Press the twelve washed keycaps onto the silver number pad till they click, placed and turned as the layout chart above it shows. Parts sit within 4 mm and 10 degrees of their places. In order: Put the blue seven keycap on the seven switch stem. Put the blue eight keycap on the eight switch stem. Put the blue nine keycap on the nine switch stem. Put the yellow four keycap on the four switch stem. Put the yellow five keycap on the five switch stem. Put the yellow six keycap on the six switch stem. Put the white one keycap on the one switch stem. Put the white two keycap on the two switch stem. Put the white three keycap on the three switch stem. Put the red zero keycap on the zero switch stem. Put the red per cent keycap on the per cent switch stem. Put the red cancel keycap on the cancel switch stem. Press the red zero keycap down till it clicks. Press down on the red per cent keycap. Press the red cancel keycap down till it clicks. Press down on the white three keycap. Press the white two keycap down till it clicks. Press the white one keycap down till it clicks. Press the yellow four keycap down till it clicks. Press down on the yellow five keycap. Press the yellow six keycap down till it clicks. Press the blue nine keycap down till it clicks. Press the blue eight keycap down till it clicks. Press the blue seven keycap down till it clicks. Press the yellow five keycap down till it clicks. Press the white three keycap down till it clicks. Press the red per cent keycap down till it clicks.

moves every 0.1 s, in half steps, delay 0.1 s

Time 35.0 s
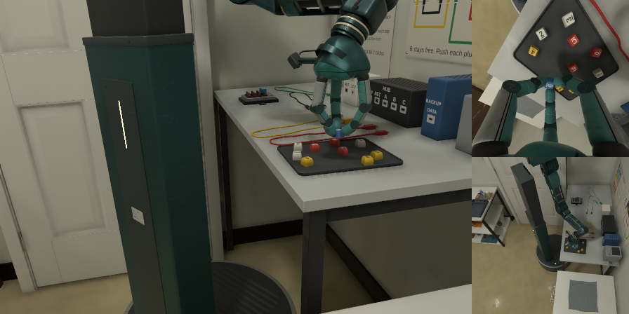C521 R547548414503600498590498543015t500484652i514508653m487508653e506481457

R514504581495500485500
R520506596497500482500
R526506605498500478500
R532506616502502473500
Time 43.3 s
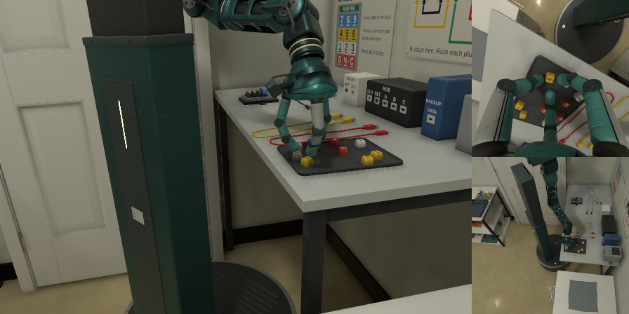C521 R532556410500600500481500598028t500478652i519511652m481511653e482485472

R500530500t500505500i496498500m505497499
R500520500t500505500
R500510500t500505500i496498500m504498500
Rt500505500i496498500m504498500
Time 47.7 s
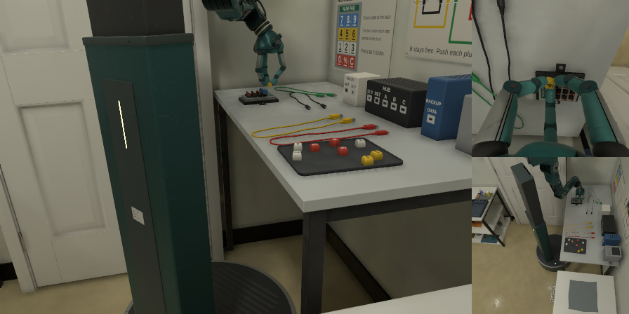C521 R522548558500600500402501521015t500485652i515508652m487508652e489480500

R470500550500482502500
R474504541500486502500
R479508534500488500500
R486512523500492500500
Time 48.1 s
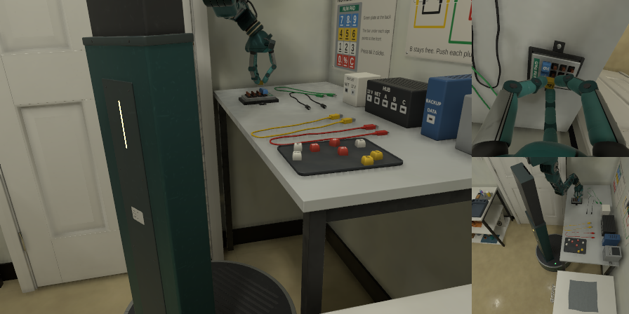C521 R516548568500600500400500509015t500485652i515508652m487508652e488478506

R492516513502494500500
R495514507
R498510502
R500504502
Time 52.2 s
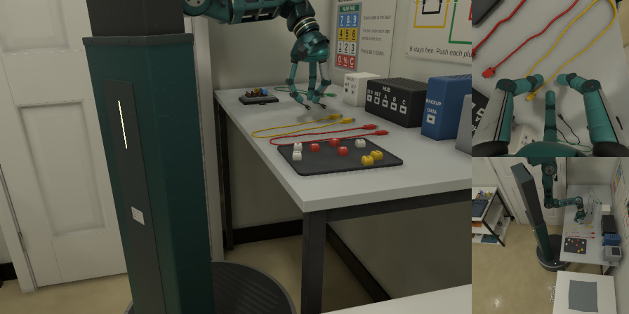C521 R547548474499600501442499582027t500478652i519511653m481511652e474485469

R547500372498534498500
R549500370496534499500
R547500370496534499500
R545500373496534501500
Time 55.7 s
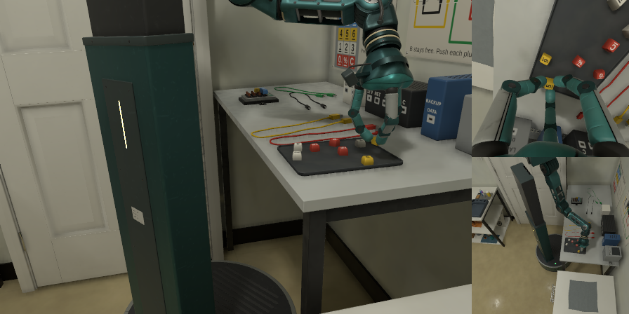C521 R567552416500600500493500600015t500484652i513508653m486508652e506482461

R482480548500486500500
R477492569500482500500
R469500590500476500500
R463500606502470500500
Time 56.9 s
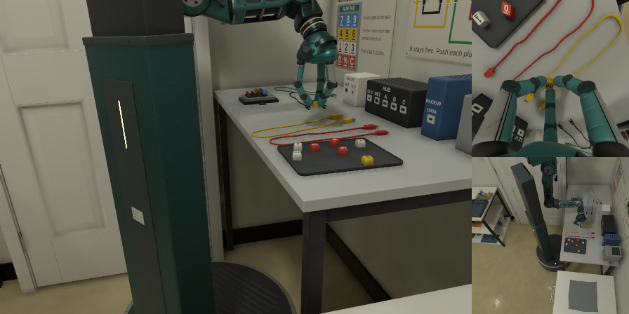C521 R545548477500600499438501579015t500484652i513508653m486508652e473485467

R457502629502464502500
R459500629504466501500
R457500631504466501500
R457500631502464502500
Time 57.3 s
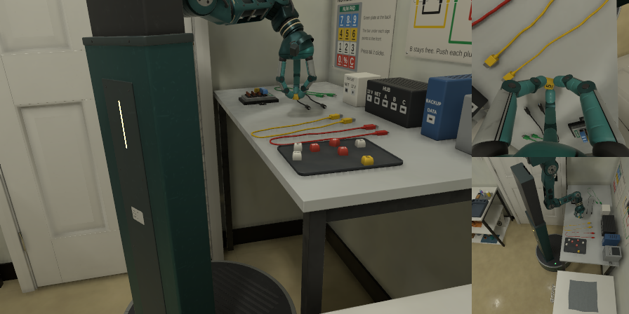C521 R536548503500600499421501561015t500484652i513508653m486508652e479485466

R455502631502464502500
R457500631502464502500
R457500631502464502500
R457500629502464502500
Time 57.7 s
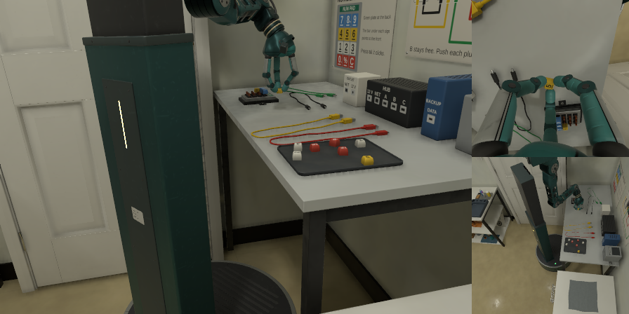C521 R527548529501600499408501539015t500484652i513508653m486508652e486485478

R458500623502466502500
R460500614500468502500
R466502599500474502500
R471506582502478500500
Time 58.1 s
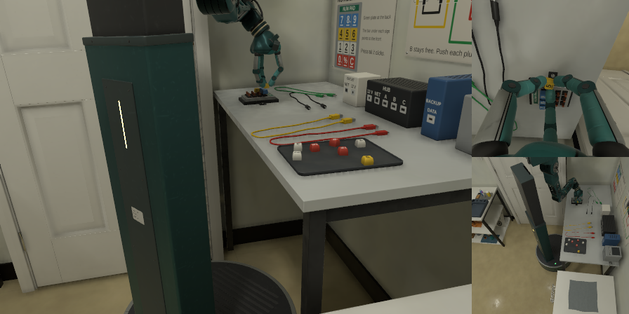C521 R519548554500600499401500516015t500484652i513508653m486508652e488482495

R480512560502484500500
R487516541502488502500
R493514521
R498508511
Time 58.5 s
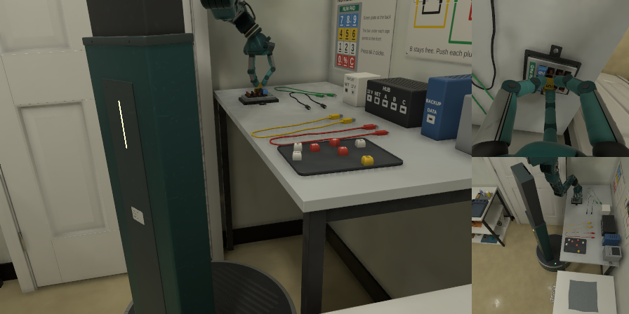C521 R515551565500600500400500505015t500484652i513508653m486508652e488479503

R499504504
R500504500
R500506498
R500508498
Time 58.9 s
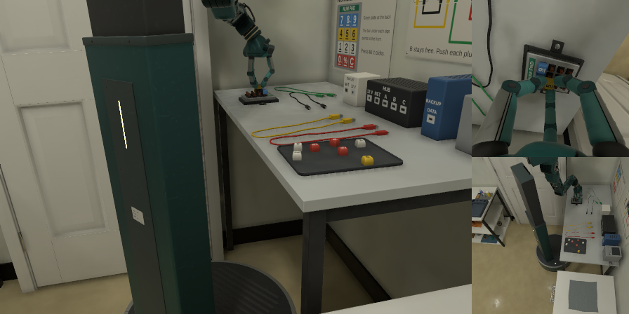C521 R515552566500600500400500505015t500484652i513508653m486508652e488479503

R500506500
hold
hold
hold
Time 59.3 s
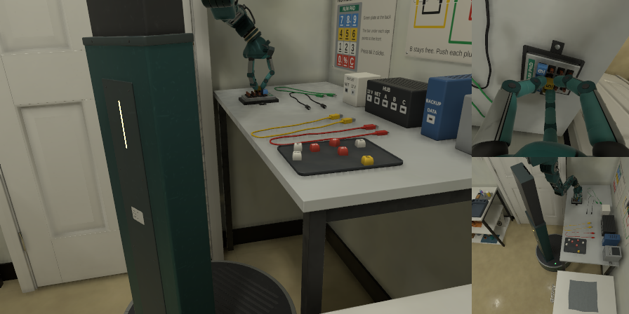C521 R515553566500600500400500505015t500484652i513508653m486508652e488479503

R502502500500498498500t500501499i498499499m502499499
R502506498t500499500i499500500m501500500
Ri501500500m499501500
Rt500498500i501501500m498501500
Rt500497500i502501500m498501500
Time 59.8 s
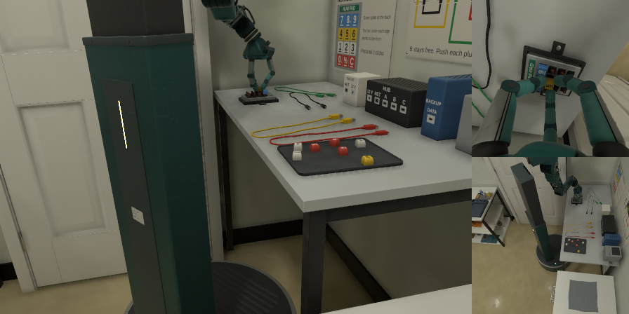C521 R515553566500600500400500505018t500483652i514508653m485509652e488479503

R500500500t500499500i500500499m499500500
R500494500t500495501i503502500m496502500
R502486498t500495501
R503480493500502502500i503502500m496502500
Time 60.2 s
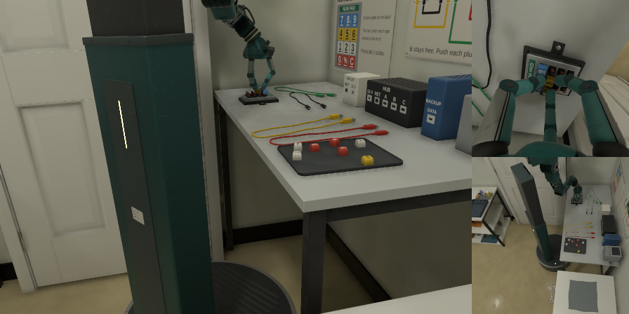C521 R515552566500600500400500504024t500479652i517510653m482510652e488479503

R504478487500504502500t500499500i502501500m499501500
R508480474500508500500
R511484458500514500500
R518492436500520500500
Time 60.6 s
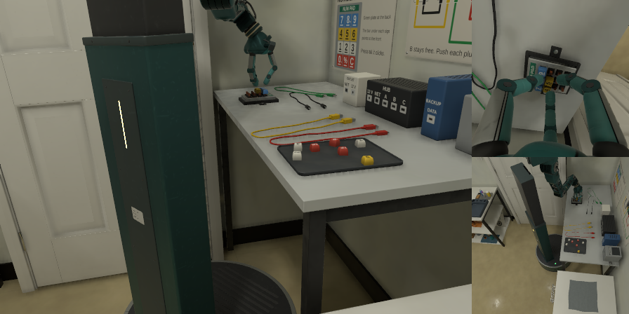C521 R517548561500600500401500510027t500478652i518511653m481511652e488481498

R525498419500526500500
R531500397498532500500
R533500385498536500500
R536500376500538500500
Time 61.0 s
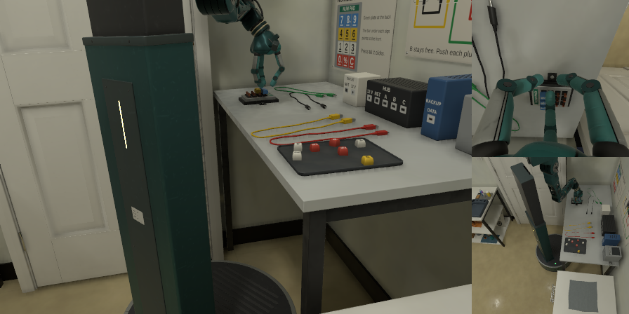C521 R522548541500600500405499531027t500478652i518511653m481511652e487485483

R538500374500540500500
R537500372498540498500
R537502370498540498500
R537502370498540498500
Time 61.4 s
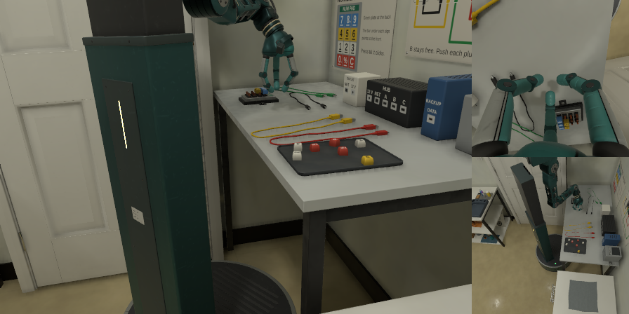C521 R530548515500600501418499557027t500478652i518511653m481511652e481485468

R539500372498542500500
R540500374498542500500
R539500372498540498500
R539502372498540498500
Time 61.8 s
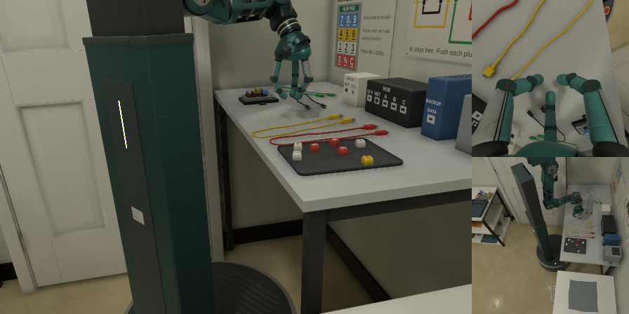C521 R537548488499600501438499578027t500478652i518511653m481511652e473484464

R539500370498540498500
R539500370498540498500
R539500370496540499500
R541502371496540499500
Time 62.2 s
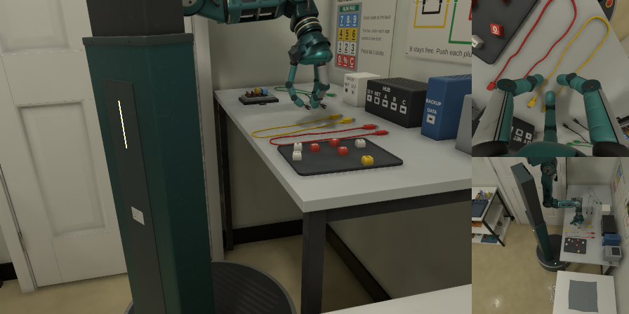C521 R545548462499600502462498593027t500478652i518511653m481511652e473485470

R543500371496540499500
R543500369498540500500
R541500371498540500500
R538500376496538501500
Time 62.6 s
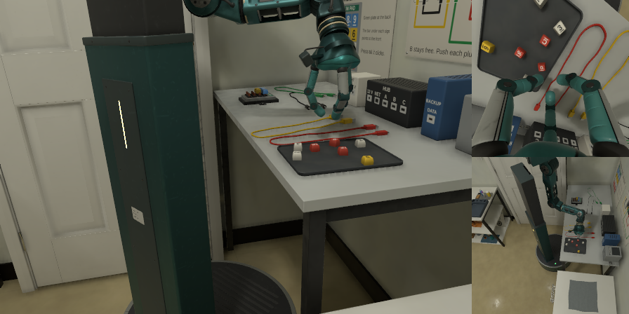C521 R553548436500600502490498600027t500478652i518511653m481511652e488485470

R535500385496534501500
R532506401496530501500
R527516418498526498500
R521530442498518498500
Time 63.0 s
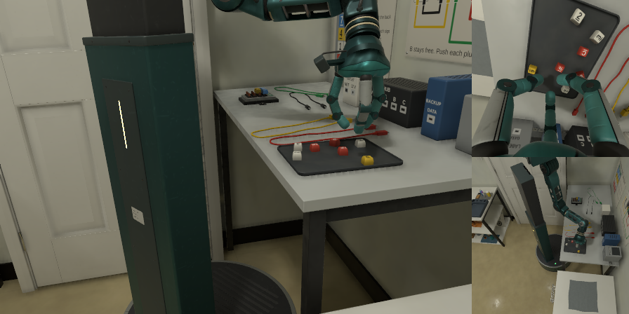C521 R558550415500600501513499599027t500478652i518511653m481511652e502483462

R514538461498512500500
R509532478498506500500
R504520489
hold
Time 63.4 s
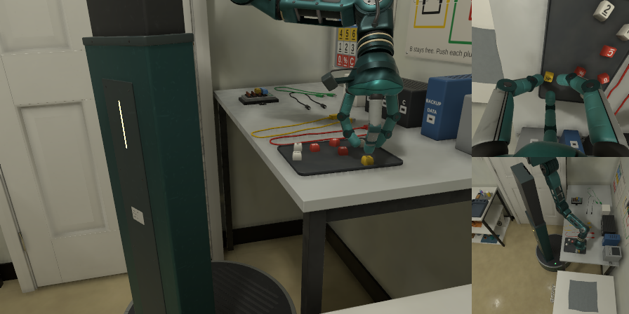C521 R560556409500600501518499598027t500478652i518511653m481511652e508481457

hold
hold
hold
hold
R500514500
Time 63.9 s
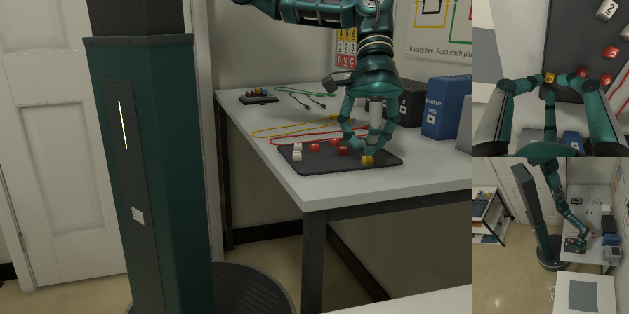C521 R560556409500600500518500598027t500478652i518511653m481511652e508481458

R500526500t500503500i497498500m502499500
R500528500t500505500i495497500m503498500
R500522500
R500512500t500505500i495497499m504498500
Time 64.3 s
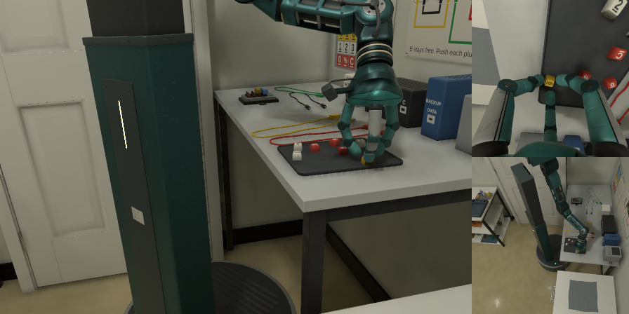C521 R560561409500600500518500598021t500481652i515509653m483510652e510480457

Rt500505500i495497499m504498500
Ri495497500
Rt500502499i497498499m502499499
Rt500503498i496497497m504498498
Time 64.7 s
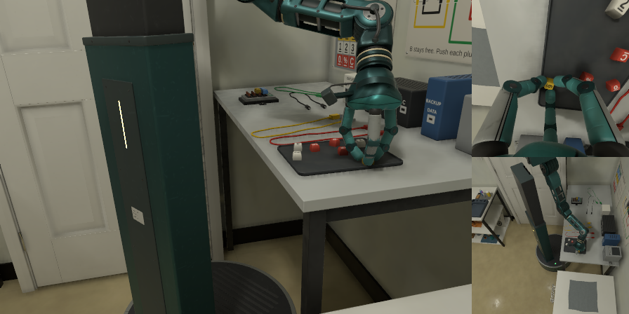C521 R560562409500600500518500598016t500484653i513507654m484509653e510480456

hold
R500498500
R500484500
R500466500
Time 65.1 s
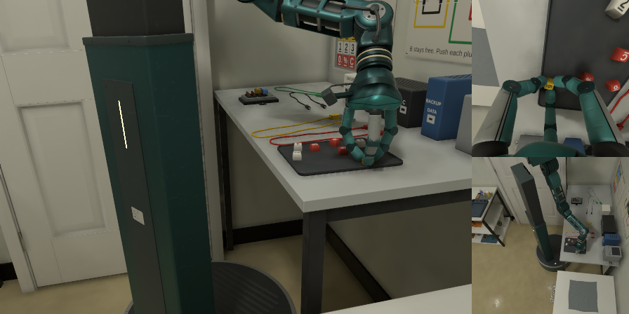C521 R560561409500600500518500598015t500484652i513507652m485509652e509480457

R498450502500502500500
R497446507500504500500
R497452517500510500500
R491464530500516502500
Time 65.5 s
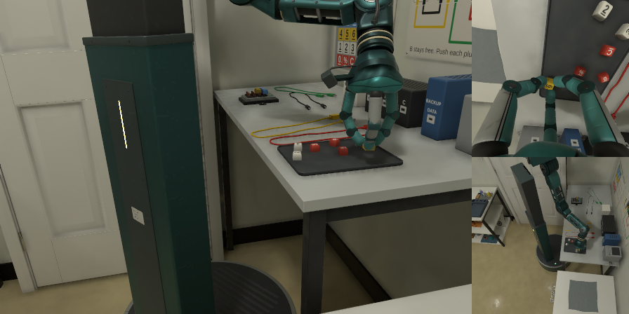C521 R560552410501600500520500598015t500484652i513507652m485509652e506481459

R486480549500526502500
R483492568500534500500
R478500589500538498500
R479502603499538496500
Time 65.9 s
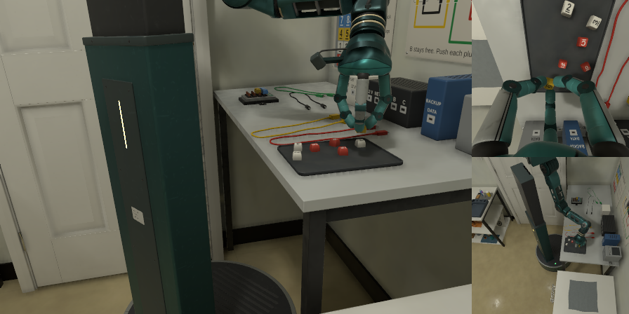C521 R557548421500600499539500592015t500484652i513507652m485509652e502483464

R483502614501538492500
R494504619502536488500
R505506625507534481500
R516508629510534476500
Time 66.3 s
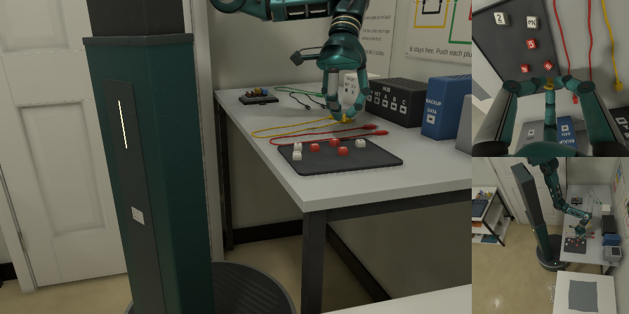C521 R555548445508600498561497579015t500484652i513507652m485509652e496484470

R524510640515536471500
R525510650523540470500
R515508662530548475500
R500504668535556482500
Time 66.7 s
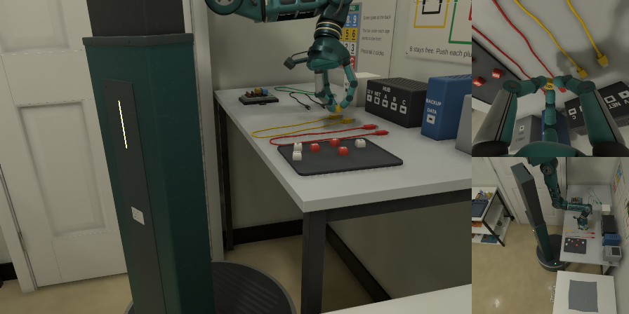C521 R560550474528596504577476558015t500484652i513507652m485509652e492485473

R474502669538562498500
R451500664536564510500
R431498654528558524500
R416496642519548531500
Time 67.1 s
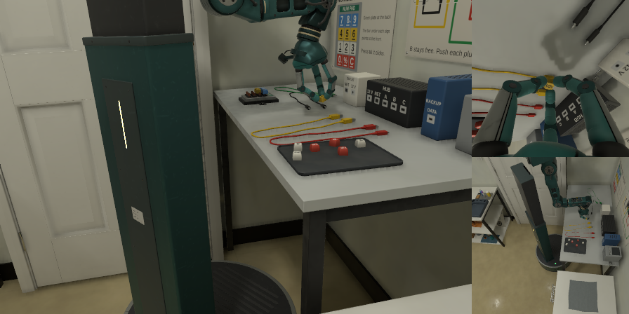C521 R553550508532594511593467514015t500484652i513507652m485509652e492485476

R412494628510534533500
R410494619501520530500
R415492610496506527500
R422494604492498524500
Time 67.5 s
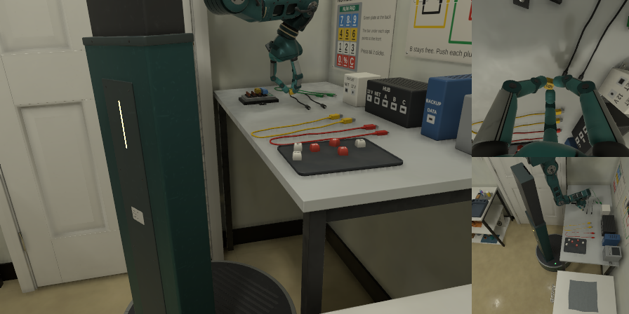C521 R535549533514599509599487492015t500484652i513507652m485509652e496484484

R433494598491492518500
R443496593492492513500
R455500581495492509500
R467504568495494507500
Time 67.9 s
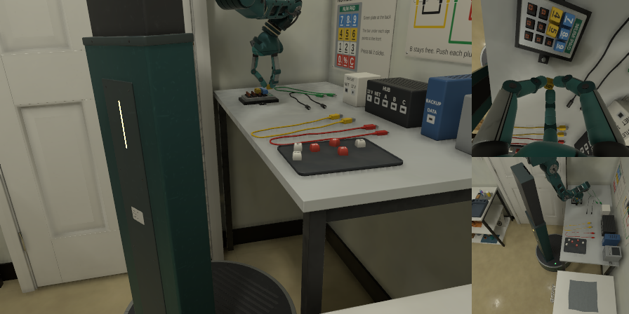C521 R521548552502600502600498498015t500484652i513507652m485509652e501479498

R478508552
R486512537t500502499i497499499m504498498
R493512519
R498508511
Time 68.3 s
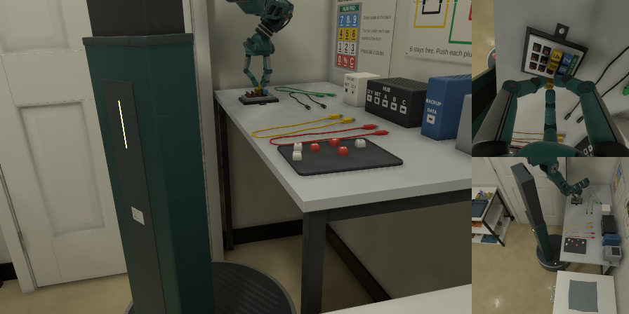C521 R517551561500600500600500500015t500484652i513507652m485509652e503476506

R499506504
R500506502
R500506500
R500508500
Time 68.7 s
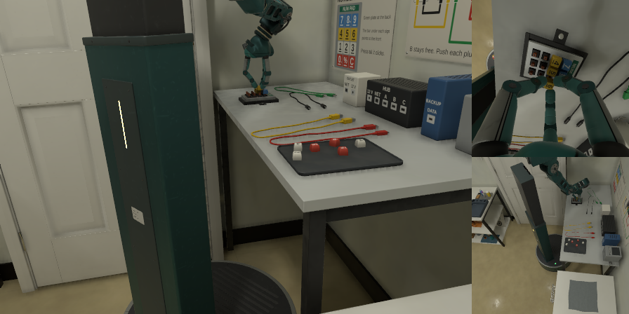C521 R516552562500600500600500500015t500484652i513507653m485509652e503475507

R500506500
hold
hold
R500502500
R498502502500498500500t500502499m503499498
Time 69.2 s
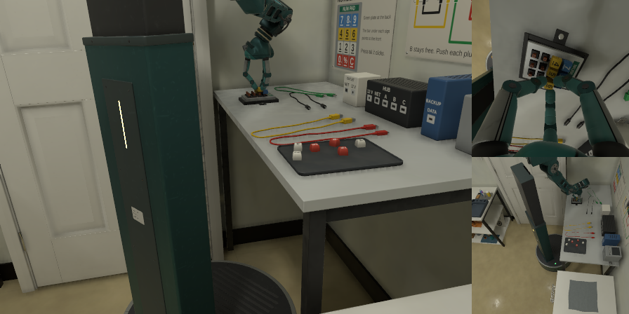C521 R516553562500600500600500500015t500484652i513507653m485509652e503475507

R498502502t500501500i499500500m501500500
R500504502t500499500i501500500m499500500
R500504500t500498500i501501500m499501500
Rt500498500i502501500m498501500
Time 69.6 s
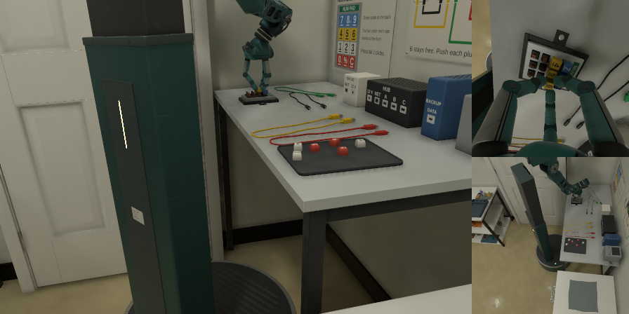C521 R516554563500600500600500501017t500483653i513508653m484509652e504474508

Rt500498500i503501500
Rt500498500i503502500m498501500
R500492500t500497500i505503500
R500486498
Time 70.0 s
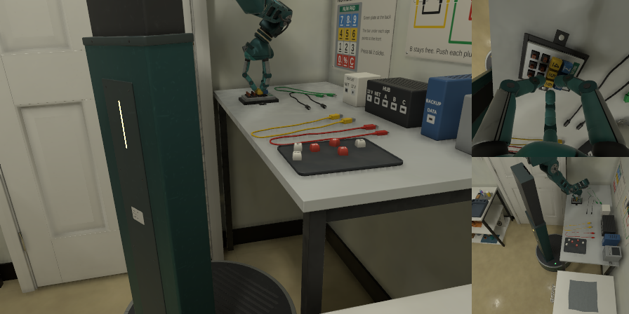C521 R516553563500600500600500501021t500481652i515509652m482510652e503475508

R503480495i504502501
R506478487t500499500i502501500
R510480476
R516486463500502500500
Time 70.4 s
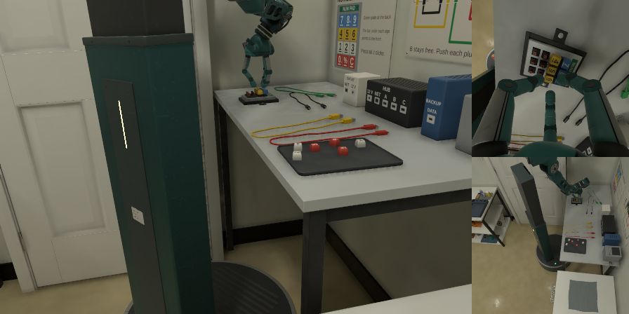C521 R517549561500600501600500501026t500479653i519511653m482511652e502476504

R530494448504504497500
R540500436505506495500
R552504426509506490500
R562504423510508488500
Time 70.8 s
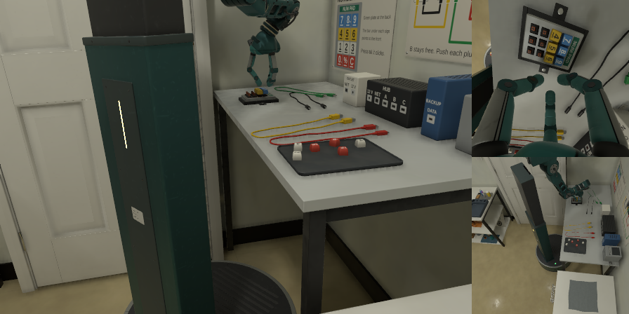C521 R524548550502600503600498497027t500478653i519511652m482511652e500481493

R574506419511502484500
R582508419510494478500
R589508414508480472500
R592508407503466467500
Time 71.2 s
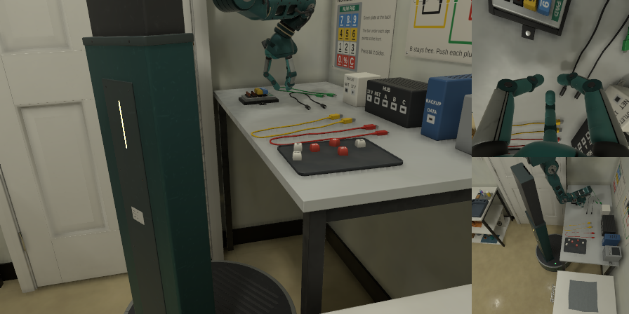C521 R539549533515598512599486498027t500478653i519511652m482511652e498483483

R590506396494452466500
R586504384485444470500
R572502372476440478500
R556500363471438485500
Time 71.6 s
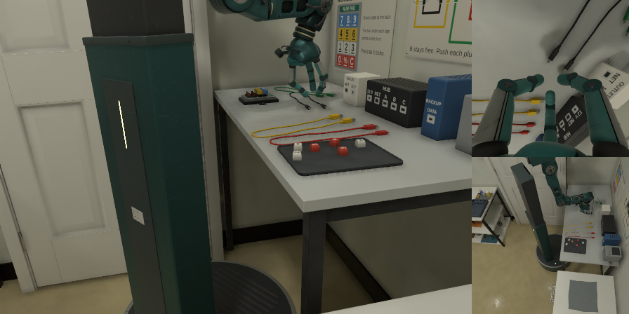C521 R558550511530594516589467531027t500478653i519511652m482511652e497484478

R537498356469440497500
R522496352467446508500
R508494355470456515500
R499492360475464518500
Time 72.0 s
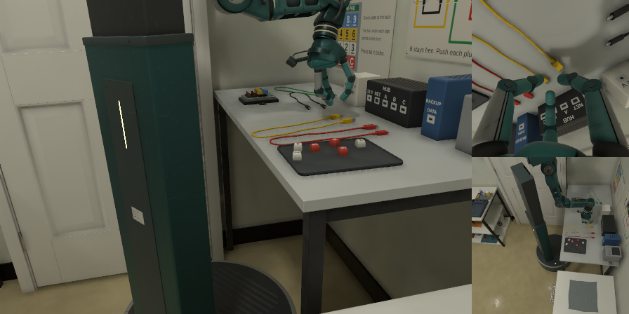C521 R564550482524597509568477569027t500478653i519511652m482511652e498484474

R494492369481480521500
R496494377488496522500
R501494388493504519500
R507496397495508517500
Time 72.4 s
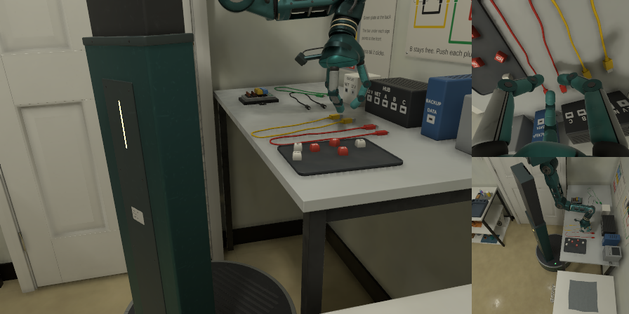C521 R562549455509600501562493578027t500478653i519511652m482511652e504483470

R509506411496508513500
R512516427497506509500
R511530447499502504500
R508536464
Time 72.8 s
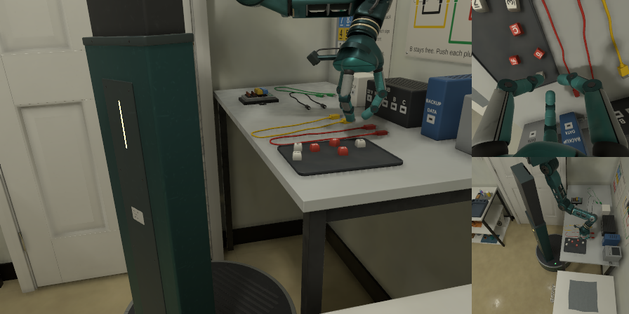C521 R564551438501600500566499575027t500478653i519511652m482511652e513480465

R505532481
R505520491500502500500
hold
hold
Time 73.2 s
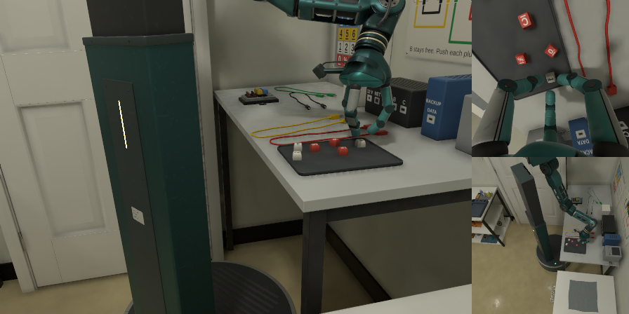C521 R565556434500600501566500575027t500478653i519511652m482511652e516478463

hold
hold
hold
R500514500
R500526500t500503500i498499500m502499500
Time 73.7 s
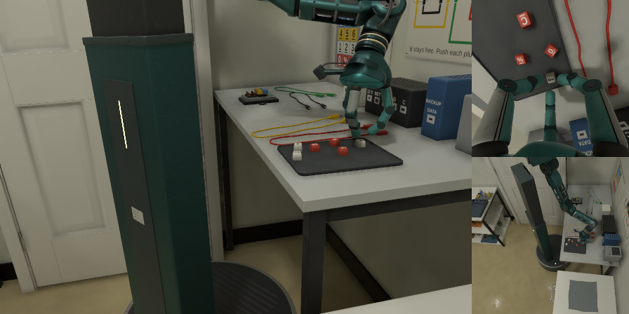C521 R565557434500600500566500575027t500478653i519511652m482511652e516478463

R500528500t500505500i496498500m504498500
R500522500t500505500
Rt500505500i496498500m504498500
Rt500505500i496498500m504498500
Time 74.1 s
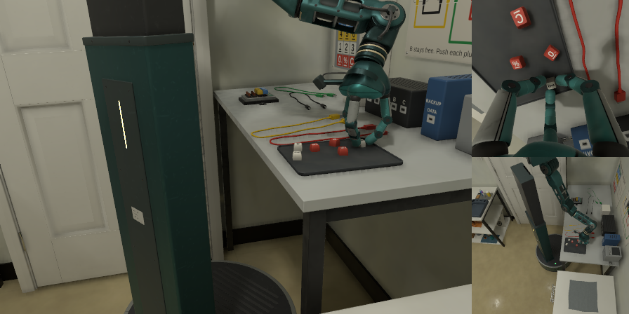C521 R565562434500600500567500575018t500484653i516509652m485509652e518477462

Rt500501500i496498500m504498500
Rt500502499i497499499m503498499
Rt500504498i496498497m504498497
hold
R500498500
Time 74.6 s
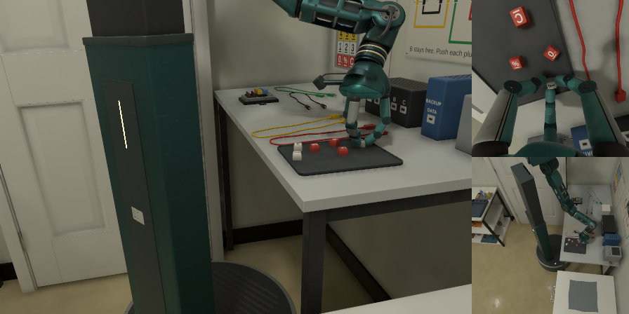C521 R565562434500600500566500575016t500485653i515509652m486508652e518477462

R500484500
R500466500t500503498i497498499
R498450502
R497446505
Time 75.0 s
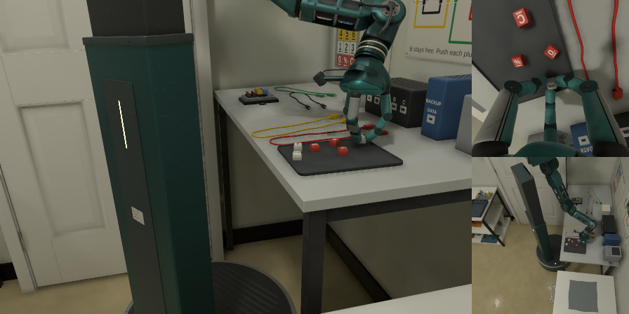C521 R565557434500600500566500575016t500485652i515509652m486508652e515479463

R496452513
R494464525500498498500
R493482542499496496500
R492496558499496492500
